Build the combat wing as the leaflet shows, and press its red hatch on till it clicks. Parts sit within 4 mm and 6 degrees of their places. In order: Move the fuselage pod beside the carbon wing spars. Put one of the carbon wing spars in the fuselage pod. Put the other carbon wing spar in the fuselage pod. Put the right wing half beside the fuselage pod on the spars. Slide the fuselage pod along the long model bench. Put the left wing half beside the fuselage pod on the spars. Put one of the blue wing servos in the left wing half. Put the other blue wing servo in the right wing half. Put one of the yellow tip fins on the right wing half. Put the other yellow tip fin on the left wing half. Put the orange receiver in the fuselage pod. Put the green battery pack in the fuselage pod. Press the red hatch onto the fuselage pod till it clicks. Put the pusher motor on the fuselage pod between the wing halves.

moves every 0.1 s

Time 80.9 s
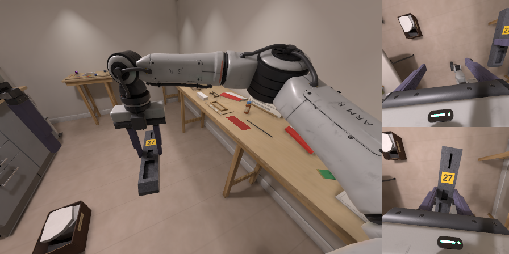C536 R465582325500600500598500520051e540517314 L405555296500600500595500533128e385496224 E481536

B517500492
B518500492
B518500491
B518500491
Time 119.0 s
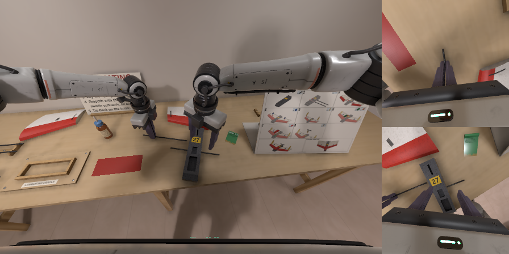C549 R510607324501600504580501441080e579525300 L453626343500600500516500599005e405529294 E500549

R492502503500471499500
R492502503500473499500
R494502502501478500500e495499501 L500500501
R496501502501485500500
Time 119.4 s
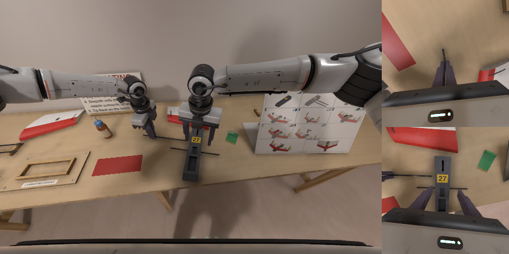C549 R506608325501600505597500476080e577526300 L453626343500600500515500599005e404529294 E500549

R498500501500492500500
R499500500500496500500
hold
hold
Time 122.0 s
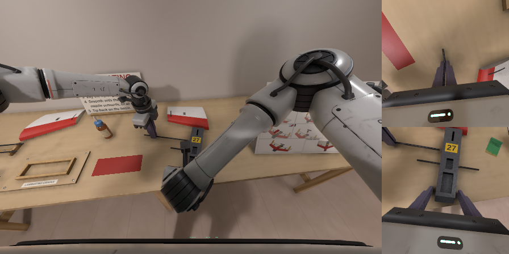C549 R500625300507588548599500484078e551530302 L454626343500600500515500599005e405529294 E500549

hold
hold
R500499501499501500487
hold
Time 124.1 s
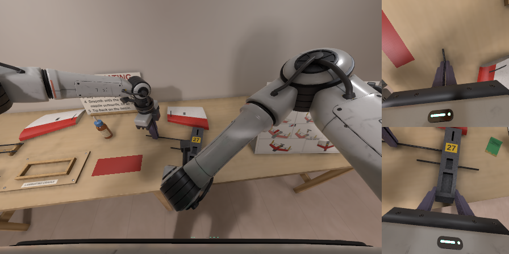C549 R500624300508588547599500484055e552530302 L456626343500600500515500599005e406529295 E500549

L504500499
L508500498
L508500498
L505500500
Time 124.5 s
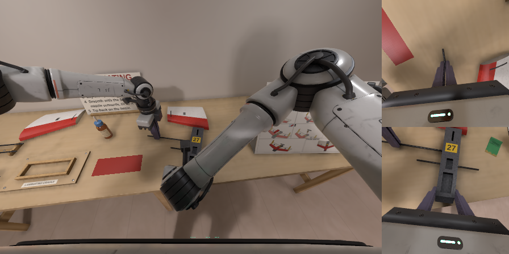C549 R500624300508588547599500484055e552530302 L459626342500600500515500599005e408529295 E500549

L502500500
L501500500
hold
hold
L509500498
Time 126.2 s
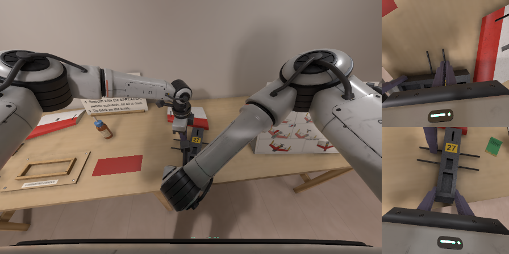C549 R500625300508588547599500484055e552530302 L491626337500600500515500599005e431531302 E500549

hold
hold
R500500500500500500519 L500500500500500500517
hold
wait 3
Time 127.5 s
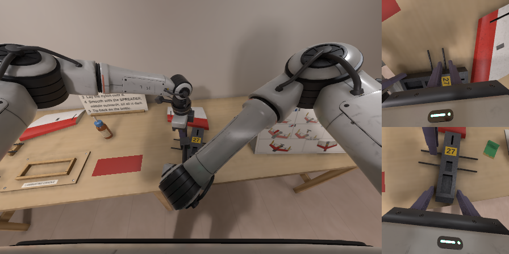C549 R500620300508588547599500484074e553527302 L491620338500600501517499599022e430527301 E500549

R500460501 L493479519504516505540
R500466501 L491487526506522506540
R500477500 L490494530507525506533
R500488500 L489498532507527507500
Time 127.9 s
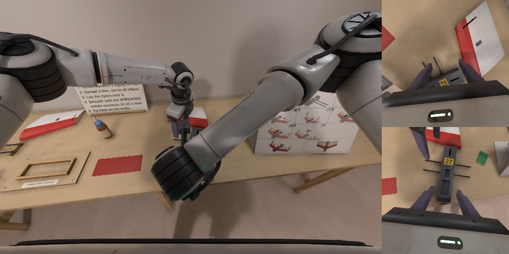C549 R500605300507588547599500484074e556518301 L487614348493599510546494589091e432525301 E500549

R500495501 L489498532507527507500
L490498532508526507500
L490498532508526507500
L490498531508527507500e499499500
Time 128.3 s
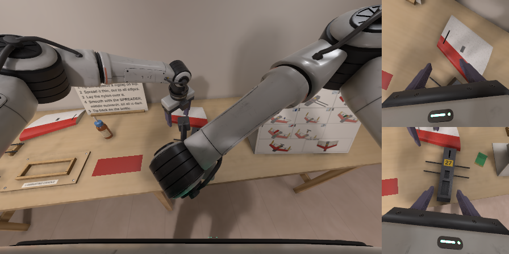C549 R500604300508588547599500484074e557518300 L482613362490596524578493563091e433525301 E500549

L491497531508527507500e497497499
L491496532508526507500
L492497531507525507500
L493499524506520506500
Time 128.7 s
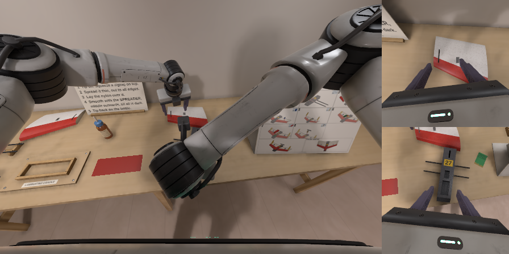C549 R500604300508588547599500484074e557517300 L479612376492592538596497526091e432526301 E500549

L495498516505514504500
L498499508503508502500
L500500503501503501500
hold
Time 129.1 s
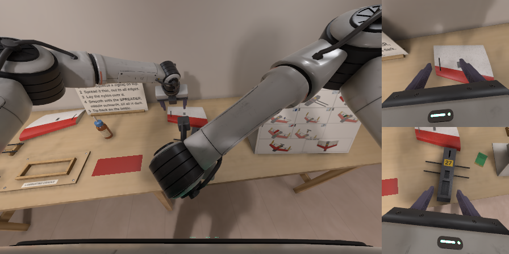C549 R500604300508588547599500484074e557518300 L477611380494590543599500513091e430526301 E500549

L500500500500500500500
L500500500
hold
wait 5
L500511500
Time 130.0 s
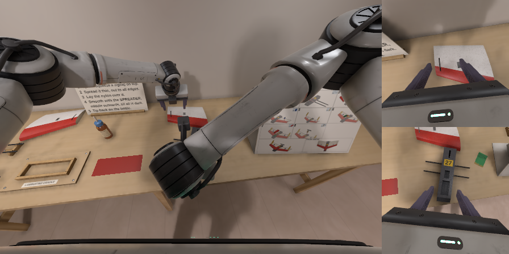C549 R500604300508588547599500484074e557518300 L477612381494590544599500513091e430526301 E500549

L500521500
R500500500 L500523500
L501517500
L500512500
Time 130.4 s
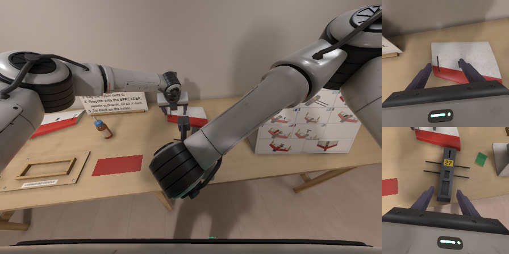C549 R500604300508588547599500484074e557517300 L477620380494590543599500512091e432531302 E500549

L500508500
L500505500
L500505500
hold
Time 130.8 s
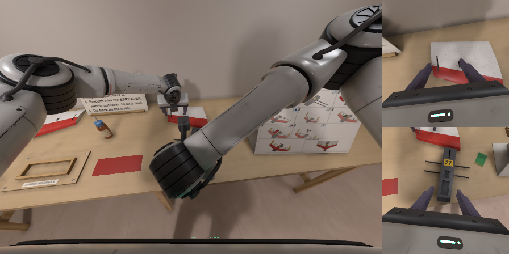C549 R500604300508588547599500484074e557518301 L478621381495590544599500512091e432532302 E500549

L499505500
hold
hold
L499501500
L499498500
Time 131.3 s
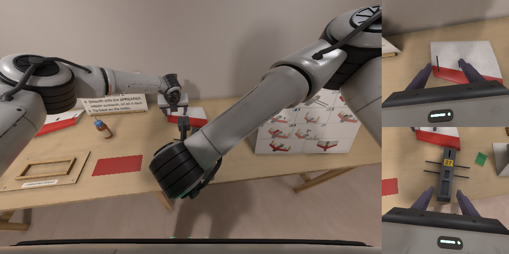C549 R500604300508588547599500484074e557517300 L478622380495590543599500512091e432532302 E500549

L499493500
L500489500
L500491500
L500494500
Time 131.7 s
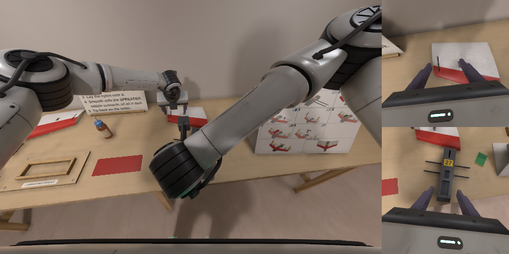C549 R500604300508588547599500484074e557517300 L477618380494590543599500513091e431530302 E500549

hold
hold
hold
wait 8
L500505500
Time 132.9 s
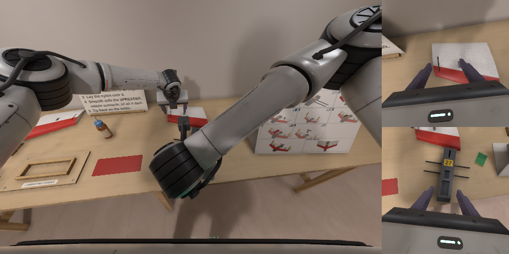C549 R500604300508588547599500484074e557517300 L477618380494590543599500513091e431530302 E500549

L500511501
L500512501
L500509500
L499505500
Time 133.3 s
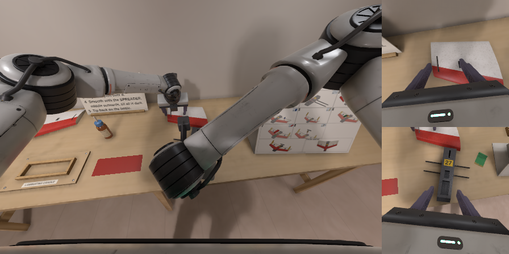C549 R500604300508588547599500484074e557517301 L477621381494590544599500512091e432532302 E500549

hold
L499505500
hold
hold
L499502500
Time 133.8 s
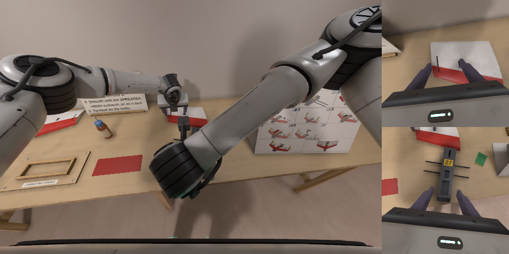C549 R500604300508588547599500484074e557518301 L477622381495590544599500512091e432532302 E500549

L499498500
L499494500
L500490500
L500491500
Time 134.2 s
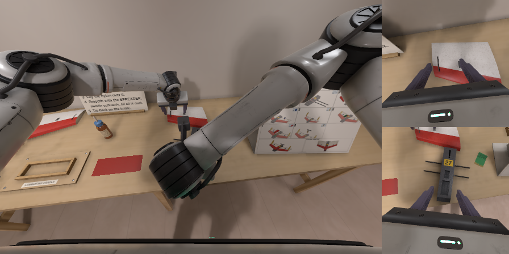C549 R500604300508588547599500484074e557517301 L477619380494590543599500513091e431531302 E500549

L500494500
hold
hold
L500499500
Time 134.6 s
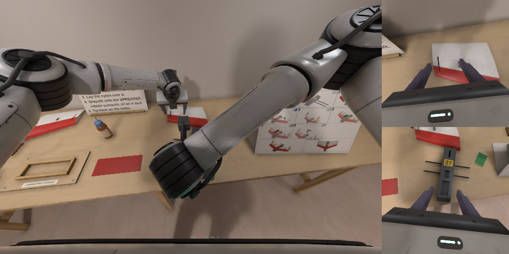C549 R500604300508588547599500484074e557517300 L477618380494590543599500513091e431530302 E500549

hold
hold
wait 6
L500506500
L499511500
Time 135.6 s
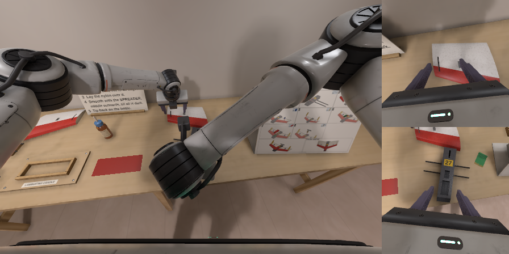C549 R500604300508588547599500484074e557517300 L477618380494590543599500513091e431530302 E500549

L499512500
L500509500
L501505500
L500502500
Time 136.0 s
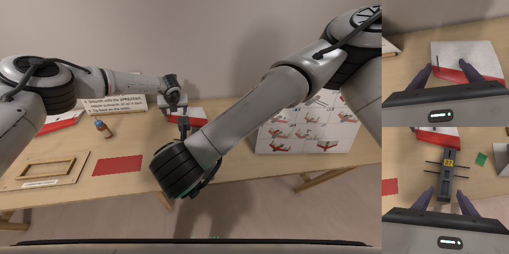C549 R500604300508588547599500484074e557517300 L477622380494590543599500512091e432533302 E500549

hold
L499501500
hold
hold
L500500500500500500488
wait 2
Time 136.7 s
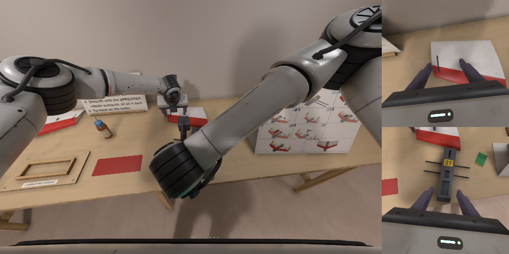C549 R500604300508588547599500484074e557517300 L477623380494590543599500512091e432533302 E500549

hold
hold
hold
hold
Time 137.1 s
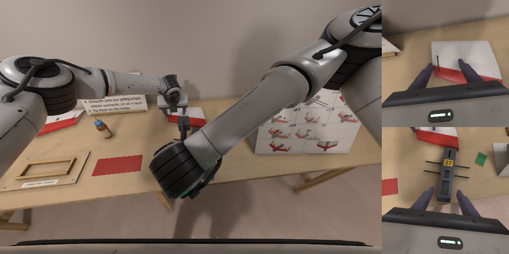C549 R500604300508588547599500484074e557517300 L477623380494590543599500512083e432533302 E500549

hold
hold
hold
hold
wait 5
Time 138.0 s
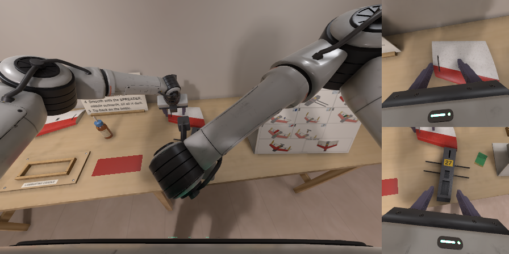C549 R500604300508588547599500484074e557517300 L477623380494590543599500512080e432533302 E500549

L500486500
L498473499
L489469492500504500500
L478473483499509500500
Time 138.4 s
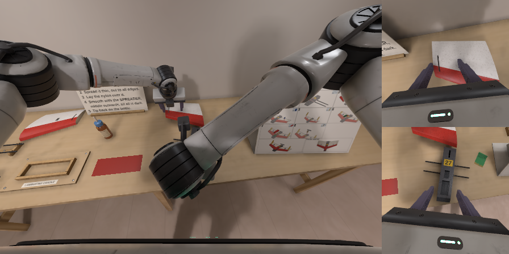C549 R499604300508588547599500484074e557517300 L473612378496590544600501508080e427527301 E500549

L467480476500513500500e450476484
L462488471500515500500
L461495469500513500500
L460500469499510500500
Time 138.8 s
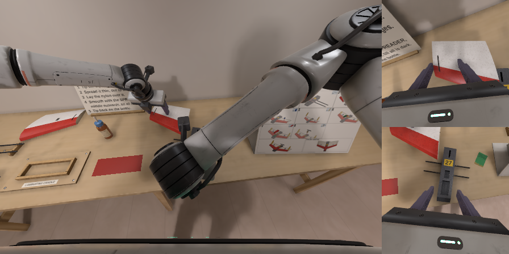C549 R500604300508588547599500484074e557518301 L457608365505590544599501489080e404519292 E500549

L459506469499507501500
L459511470499504501500
L460514470e460515469
L463515473
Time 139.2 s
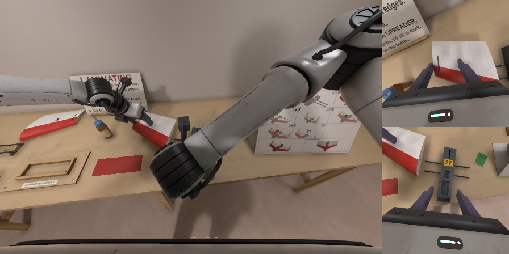C549 R500604300508588547599500484074e557518300 L442611354506590544599501483080e385522278 E500549

L475516482500500500500
L489514492e490512491
L497509497e497509498
L499504500e498507499
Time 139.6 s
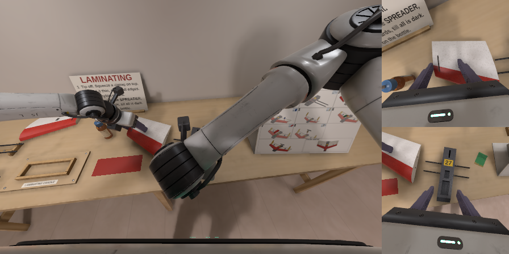C549 R500604300508588547599500484074e557518300 L435617348507590544599501483080e379527273 E500549

hold
hold
hold
L500505500
